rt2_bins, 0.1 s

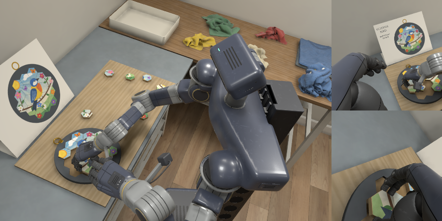R 515 7 58, 0 0 -100, 99 13 0, 44, tips 15 14 124, 24 73 126, 6 73 126, -10 42 57, -22 41 52. L 377 217 385, -2 -50 -87, -89 41 -21, 96, tips 15 12 123, 21 -106 124, 4 -106 125, -13 -107 122, -28 -104 102. Base. Camera 345 646 1122, -11 -67 -73, -99 2 13

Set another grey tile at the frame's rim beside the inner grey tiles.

0 130 128 128 129 127 130 177 128 128 128 128 128 128 128 128 128 128 128 128 128 128 128 128 128 128 128 128 128 0 128 128 128 128 128 128 128 128 128 128 128 128 128 128 128 128 128 128
